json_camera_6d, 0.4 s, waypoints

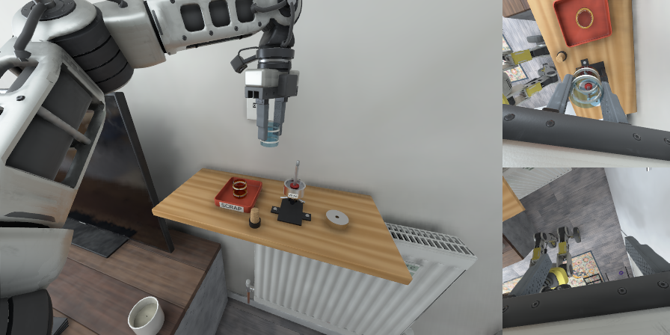R 486 -21 -22, 0 88 47, 88 22 -42, 110. L 43 -80 377, -1 88 47, 72 -33 62, 40. Base. Head 28 28. Camera 1270, 0 -88 -47
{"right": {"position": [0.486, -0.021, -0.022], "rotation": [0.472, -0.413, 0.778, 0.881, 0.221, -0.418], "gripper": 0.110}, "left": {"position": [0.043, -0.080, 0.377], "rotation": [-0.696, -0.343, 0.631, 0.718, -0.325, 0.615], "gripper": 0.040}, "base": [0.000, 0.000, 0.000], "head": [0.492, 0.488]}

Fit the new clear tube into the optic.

{"right": {"position": [0.486, -0.021, -0.023], "rotation": [0.472, -0.413, 0.778, 0.881, 0.221, -0.417], "gripper": 0.110}, "left": {"position": [0.103, -0.042, 0.359], "rotation": [-0.695, -0.341, 0.633, 0.719, -0.327, 0.613], "gripper": 0.000}, "base": [0.000, 0.000, 0.000], "head": [0.489, 0.488]}
